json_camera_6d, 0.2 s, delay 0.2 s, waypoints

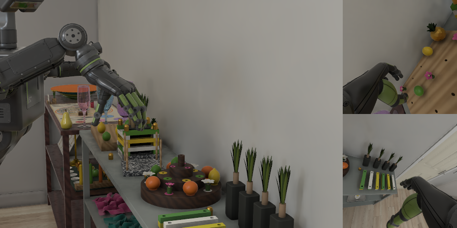R -126 21 1234, -1 98 20, 97 5 -24, 96, tips 15 -12 123, 21 106 124, 4 106 125, -13 107 122, -28 104 102. L -199 -45 2418, 4 85 53, -99 8 -7, 44, tips 15 -18 124, 24 -76 126, 7 -77 125, -10 -40 66, -22 -39 59. Base. Camera 580, 1 -98 -19
{"right": {"position": [-0.126, 0.021, 1.234], "rotation": [0.242, -0.189, 0.952, 0.970, 0.053, -0.236], "gripper": 0.096, "thumb": [0.015, -0.012, 0.123], "index": [0.021, 0.106, 0.124], "middle": [0.004, 0.106, 0.125], "ring": [-0.013, 0.107, 0.122], "little": [-0.028, 0.104, 0.102]}, "left": {"position": [-0.199, -0.045, 2.418], "rotation": [0.099, 0.525, -0.845, -0.994, 0.082, -0.065], "gripper": 0.044, "thumb": [0.015, -0.018, 0.124], "index": [0.024, -0.076, 0.126], "middle": [0.007, -0.077, 0.125], "ring": [-0.010, -0.040, 0.066], "little": [-0.022, -0.039, 0.059]}, "base": [0.000, 0.000, 0.000]}

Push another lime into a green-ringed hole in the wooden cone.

{"right": {"position": [-0.126, 0.022, 1.233], "rotation": [0.237, -0.188, 0.953, 0.972, 0.049, -0.232], "gripper": 0.096, "thumb": [0.015, -0.012, 0.123], "index": [0.021, 0.106, 0.124], "middle": [0.004, 0.106, 0.125], "ring": [-0.013, 0.107, 0.122], "little": [-0.028, 0.104, 0.102]}, "left": {"position": [-0.205, -0.007, 2.443], "rotation": [0.102, 0.531, -0.841, -0.994, 0.090, -0.063], "gripper": 0.044, "thumb": [0.015, -0.018, 0.124], "index": [0.024, -0.076, 0.126], "middle": [0.007, -0.076, 0.125], "ring": [-0.010, -0.040, 0.065], "little": [-0.022, -0.039, 0.059]}, "base": [0.000, -0.001, 0.000]}
